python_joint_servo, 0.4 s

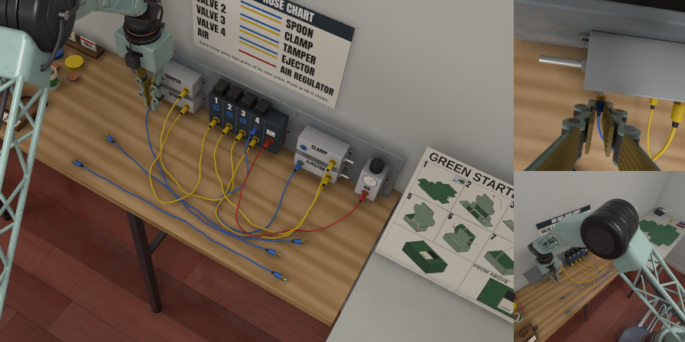R joints -11 47 84 0 49 17, 901 168 912, -1 0 -100, -10 -99 0, 11. Torso joints 86. Base. Camera 33 -484 2098, 54 20 -82, 42 -91 5
arm.servo_j([-0.190, 0.819, 1.466, 0.000, 0.864, 0.291])
arm.gripper.move(0.011)
torso.move(0.086)
base.move(0.000, 0.000, 0.000)

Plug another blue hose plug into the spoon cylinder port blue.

arm.servo_j([-0.190, 0.819, 1.469, 0.000, 0.851, 0.287])
arm.gripper.move(0.000)
